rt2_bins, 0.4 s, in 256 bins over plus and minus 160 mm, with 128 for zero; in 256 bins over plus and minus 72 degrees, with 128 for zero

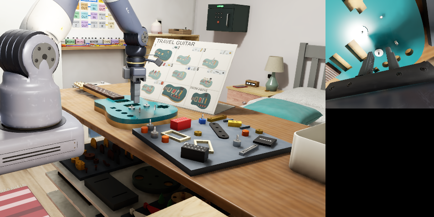R 469 128 79, 1 0 -100, -32 -95 0, 31. Base. Camera -177 -810 354, 62 74 -26, 78 -63 4

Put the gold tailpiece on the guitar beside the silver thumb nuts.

0 175 84 141 128 128 137 183 128 128 128
